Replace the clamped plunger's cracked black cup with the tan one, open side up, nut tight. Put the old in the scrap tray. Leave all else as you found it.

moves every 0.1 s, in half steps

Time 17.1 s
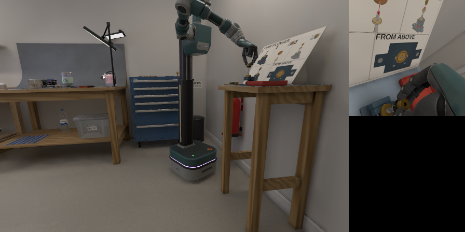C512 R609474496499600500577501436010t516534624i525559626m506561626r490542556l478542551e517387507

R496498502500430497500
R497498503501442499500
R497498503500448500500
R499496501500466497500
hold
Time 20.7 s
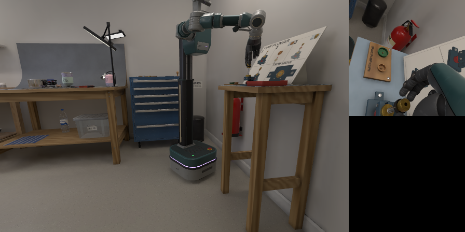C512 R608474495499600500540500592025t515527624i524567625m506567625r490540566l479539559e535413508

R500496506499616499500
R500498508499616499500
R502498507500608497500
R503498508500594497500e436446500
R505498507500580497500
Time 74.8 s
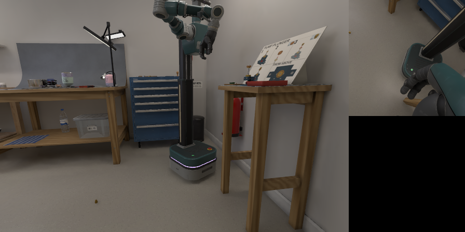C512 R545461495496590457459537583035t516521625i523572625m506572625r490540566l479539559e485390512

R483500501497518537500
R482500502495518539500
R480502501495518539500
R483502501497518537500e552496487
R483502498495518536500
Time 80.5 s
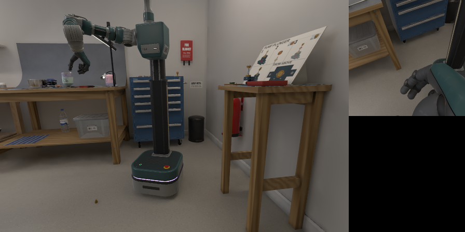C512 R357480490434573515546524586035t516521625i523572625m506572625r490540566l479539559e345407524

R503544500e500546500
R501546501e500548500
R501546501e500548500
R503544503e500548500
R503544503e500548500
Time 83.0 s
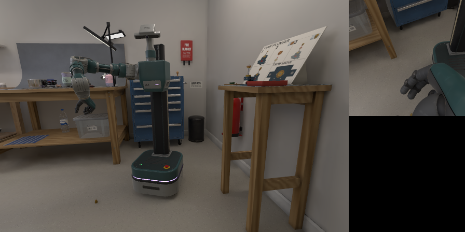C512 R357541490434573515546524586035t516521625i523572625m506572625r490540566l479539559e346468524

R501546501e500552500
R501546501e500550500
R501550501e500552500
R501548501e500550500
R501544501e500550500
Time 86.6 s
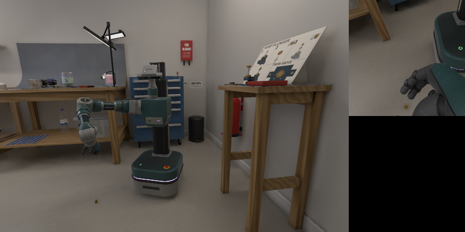C512 R357608490434573515546524586035t516521625i523572625m506572625r490540566l479539559e346534524

R501546501e500548500
R501550501e501550499
R501550501e500552500
R500548500e500550500
R500546500e500550500
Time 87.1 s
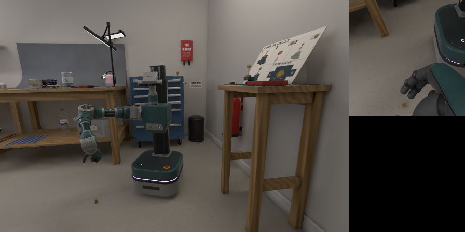C512 R357620490434573515546524586035t516521625i523572625m506572625r490540566l479539559e345546524

R500548500e500550500
R501546501e500550500
R501546501e500550500
R501548501e500552500
R501548501e500552500
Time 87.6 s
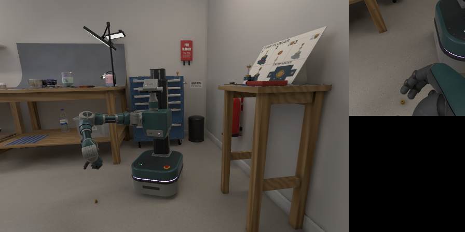C512 R357633491434573515546524586035t516521625i523572625m506572625r490540566l479539559e345559524

R501550501e500552500
R501548499e500550500
R500548500e501550499
R500544500e500548500
R501538501e499546501
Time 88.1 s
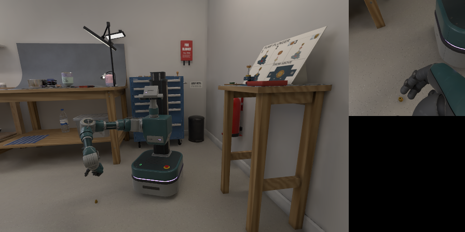C512 R357645490434573515546524586035t516521625i523572625m506572625r490540566l479539559e346571524

R501530501e499538501
R501522501e499528501
R500514500e500518500
hold
hold
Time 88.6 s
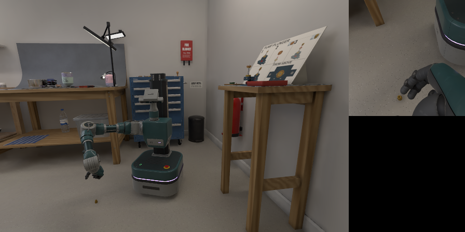C512 R357649490434573515546524586035t516521625i523572625m506572625r490540566l479539559e345577524

hold
Rt499500500i500501501
Rt499493501i499509502m500491495
Rt499482501i496521501m499479481
Rt500472499i495528498m500473461
Rt501473497i494524496m501481460
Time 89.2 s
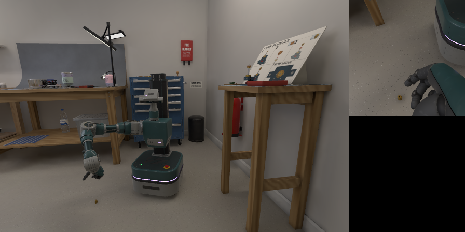C512 R357649490434573515546524586061t515496625i519600625m506544589r490540566l479539559e345577524

Ri495514497m501492473
Rm501500487
Rm500500493
Rt500499500
R500502503499500499500t500508502i500497501m500500498
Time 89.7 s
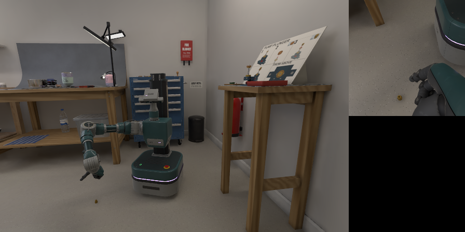C512 R357649490434573515546524586071t515488623i515606624m506543574r490540566l479539559e345577524

R495514512488506492500t500514502i500492502
R491530522478512483500t500516501i500489501
R489538528470514479500t500512500i500488501
R488540529470514479500t499509500i499489500
R486542528470516479500t499511500i499488500
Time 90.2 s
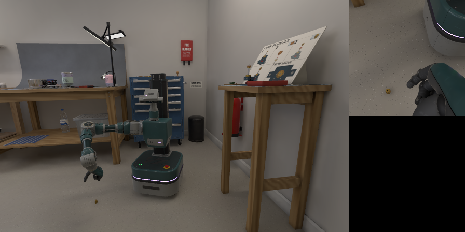C512 R355658496446584505558532575044t515507625i515589626m506544574r490540566l479539559e338580538

R486542528470516476500t500514500i500489500
R486542531469516478500i500489500
R486542531469514478500t500509500i500488500
R486542531469514478500t500498500i500498500
R488542529469514478500t500504499i501494499m500500498r500500498l500500499
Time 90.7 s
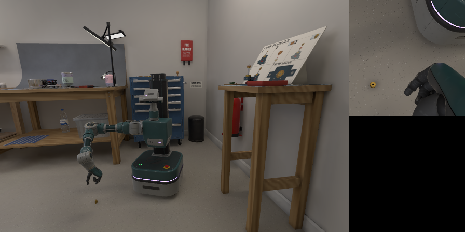C512 R352669502464592488574536557025t515519625i515575626m506544574r490540566l479539559e333586560

R486544531469516478500t500501500i500495500m499500500r500501500l500499500
R486544531469516478500t500504500i500495500m500500501r500500501
R486544531470516476500m500500501r500500501
R486542531469514478500t500508499i500493499m500500498r500500498l500501498
R486544531469514478500t500501500i500499500m500500501r500500499l500501500
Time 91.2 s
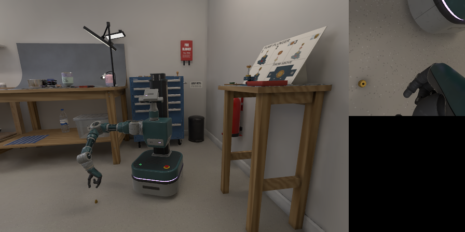C512 R349680509479592467587533537015t515526624i515568625m506543573r490540565l478539558e334590582

R488544532469514478500m500500501
R489546530470514476500r500500501
R488544529470514476500
R488544529469516478500
R489542528469516478500e502500513
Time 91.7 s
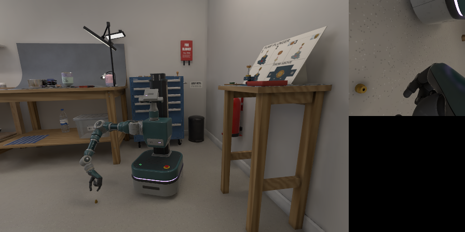C512 R347691516491584446596521517018t515524625i515570626m506543574r490540566l478539559e336591594

R490538523470516479500e497498497
R493536517470514479500e493500481
R494548516472512480500e487510454
R492566515475512483500e483524426
R494570510476512484500e486540413
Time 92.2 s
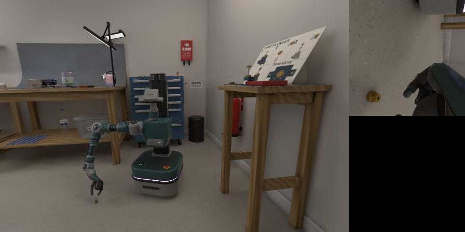C512 R345704520498571430600505502018t515524625i515570626m506543574r490540566l478539559e335592587

R496564504477512487500e491554420
R500540500484508491500e497548449
R500516497491504498500
hold
hold
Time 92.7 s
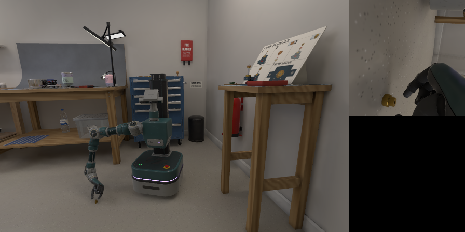C512 R345711520498564424600500497018t515524625i515570626m506543574r490540566l478539559e334600576

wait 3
R499498499
hold
R500498497
hold
hold
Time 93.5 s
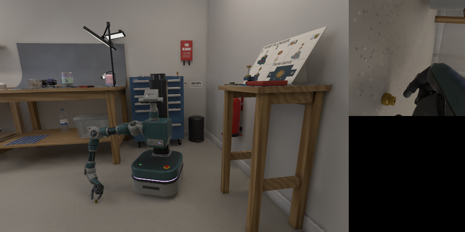C512 R344711520498564424600500497018t515524625i515570626m506543574r490540566l478539559e334600576

R500498500
R500504500
R503518503
R504532504e503532481
R503536503e505540483
R500530503e505534488
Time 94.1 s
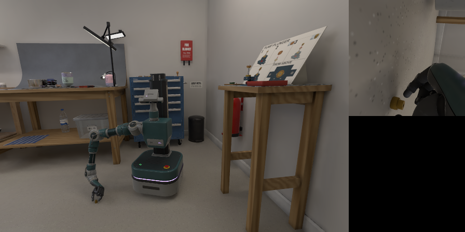C512 R345716520498564424600500498018t515524625i515570626m506543574r490540566l478539559e334605573

R500516500
hold
hold
R501498501t500506500i500495500
R503498503
R503500503500502500500t500506500i500494500
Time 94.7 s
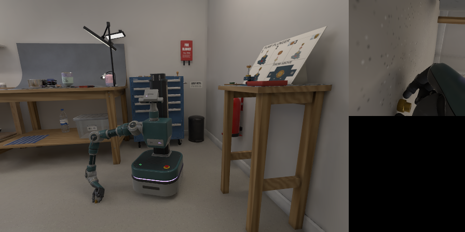C512 R345719521498564424600500497012t515527625i515567626m506543574r490540566l478539559e334606573

R501500501t500505500i500494500
Rt500505500i500494500
R500498500500502500500t500505500i500493500
Rt500502499i500496499
Rt501506498i501492497m500500499r500500499l501500499
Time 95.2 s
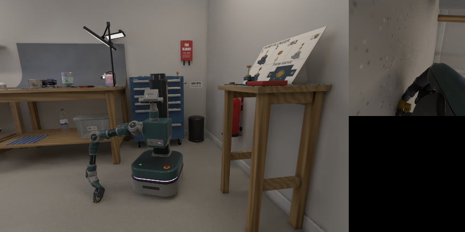C512 R345719521497564424600500496007t515531625i515562627m506543575r490540566l478539559e334606573

R500496500500498500500t501508497i502491497m500500497r500500497l501500497
R500492500500496500500t501506498i501495498
R499488499m500500497r500500497
R501484499503498500500i500496499m500500497r500501497l500500498
R500484497516500500500m500500497
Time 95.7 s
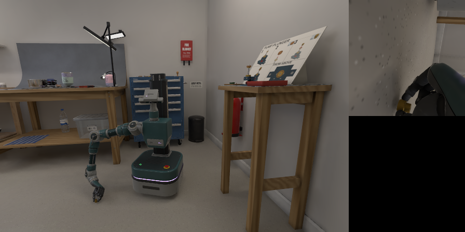C512 R345717521498565424600500498006t515531624i516561625m506544571r490540562l479540556e334605574

R500486497530500500500
R500488494537500498500i501494498m500500498l500501499
R501490496540500498500t500505499
R501492493541500499500
R501492493541500499500
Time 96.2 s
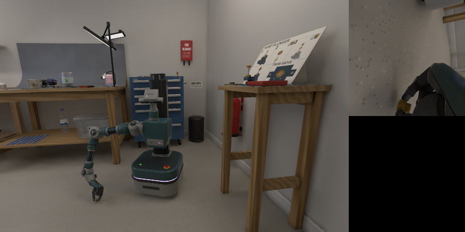C512 R345715520499585447600500498007t515531624i516561625m506544568r490541560l478540555e333599575

R501492493540500498500t500507499e499498486
R500492494540500498500t500506499i500496499e499504480
R500494494541500499500e498506469
R501494490541500499500t501506498
R501496493541500499500e500514457
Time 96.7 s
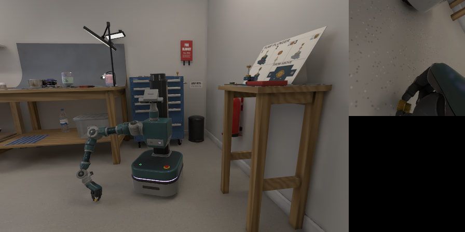C512 R345714520500598478600500498006t515531625i515562625m506544568r490541560l478541555e333599570

R500498494541502499500
R501500493541502499500t501505499i501495499
R501498490541500499500
R500498492541500499500
R500500494541500499500e513530440
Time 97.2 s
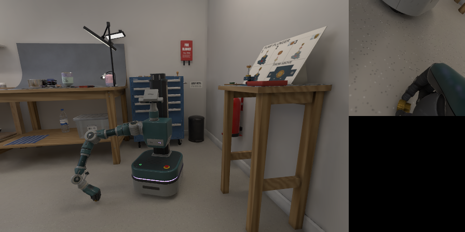C512 R345714519501599514600500498006t515531624i516562626m506544568r490541560l478541555e334602556

R501502493541500499500
R502504494540500498500
R501502493538500499500t501506499
R500504494540500500500
R500504492540500500500
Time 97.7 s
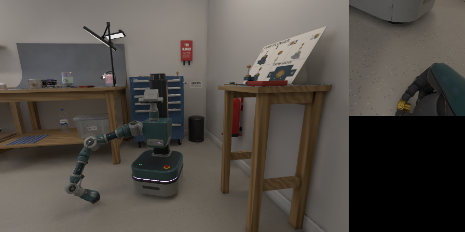C512 R345715519502588547600500497006t515531625i516562626m506544568r490541560l478541555e340611540

R501506493538500499500t500505499e548564443
R503502497524500500500
Ri501494498
hold
R500500500500498500500i500495499
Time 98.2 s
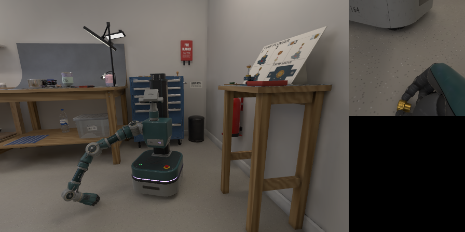C512 R345715519502579562600500497006t515531625i516561625m506544568r490541560l478541555e346619533

Rt501506498
hold
hold
R500504500
R500510500
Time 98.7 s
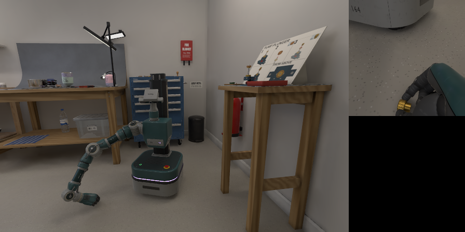C512 R345716519501579562600500498006t515532624i515562626m506544568r490541560l478541555e347619532

R503514500
R500510500
R500508500
Ri501493498
R501504501t499507499i501492498m500500499r500500499l500500499
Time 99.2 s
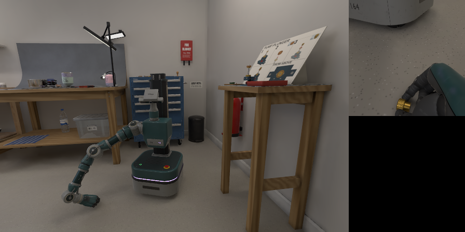C512 R345718518501579562600500498006t516531624i515562626m506544568r490541560l478541555e349622531

Rt499508498i501492497m500500498r500501498
Rt499509498i501491497m500500497l500501498
Rt499510497i501490497r500501498l500501498
Rm500501498r500501498
Rt500505499i501495499r500500499
R501500501t500500501i500500499m500500501r500500501l500499501
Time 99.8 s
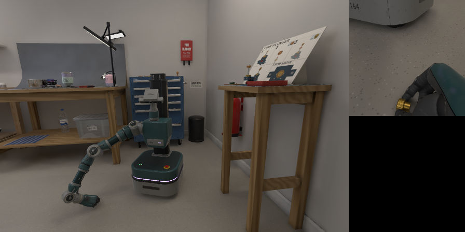C512 R345718518501579562600500498006t516531624i515561626m507545564r490543557l478542552e349622531

R500498503t500499500i500501500
Rt500498500i500502500
R497496503t500498499i500502500
R497494500t500497500i500503500
R499492501492500500500t499494500i499507500m500499503r500499503l500500502
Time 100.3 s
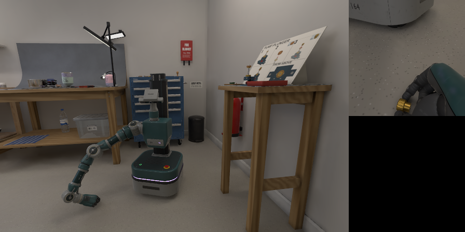C512 R345717519501579562600500498010t517529624i516564625m507544566r490542559l478541553e348622531

R499492504477500501500t499495500m500499505r500498503l500500503
R499490507465502501500i500504500m500500505r500499503
R500490506459502501500t499499500i500501500m500500505r500500502
R502492507459500501500m500500502r500500502l501500502
R500494508459500501500m500500502r500500502
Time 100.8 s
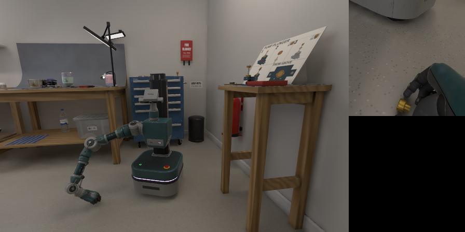C512 R345717519501592538600500498018t515524625i515570626m507543572r490541563l478540556e339611545

R500494508459500501500m500500502r500500502
R499494507459500501500r500500502l500500501
R500496508460500502500l500499501
R499498510460500502500
R500498508459502501500r500499501
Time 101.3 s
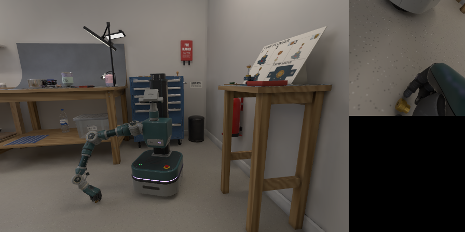C512 R345716520500600504600500498018t515524625i515570626m507543574r490541565l478540559e334604562

R500498508459500501500l501499501
R500500508459500501500
R500500508459500501500
R500502508459500501500
R499502507460500502500
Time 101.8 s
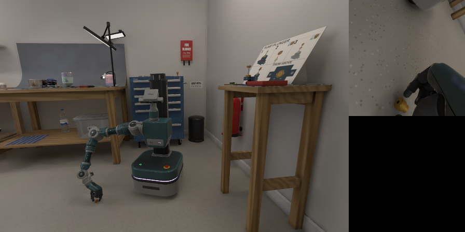C512 R345716520500595469600500498018t515524625i515570626m507543574r490540566l479539559e334601574

R499504507460500502500
R500506508459500501500
R500506508459500501500
R500506506459500501500
R500506506460500502500
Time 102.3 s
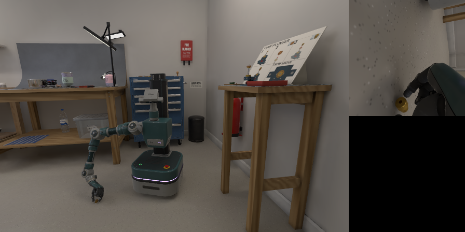C512 R345717521499579439600499497018t515524625i515570626m507543574r490540566l479539559e334603578

R499508504459500504500
R500506503466500502500
hold
hold
R501498499499500501500
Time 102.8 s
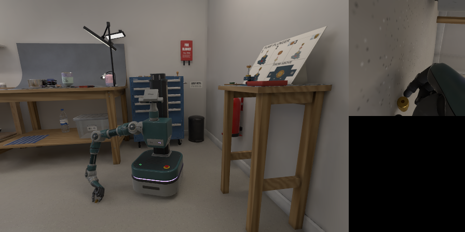C512 R345718521498565424600499497018t515524625i515570626m507543574r490540566l479539559e335608579

hold
hold
R503502505
R505504510
hold
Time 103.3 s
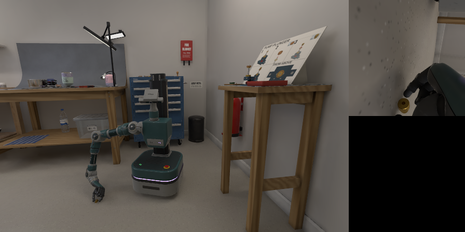C512 R345719522498564424600500497018t515524625i515570626m507543574r490540566l479539559e335608579

hold
hold
R503498500t500506500i500494500
hold
Ri500494500
R500500500500502500500t500505500i500494500
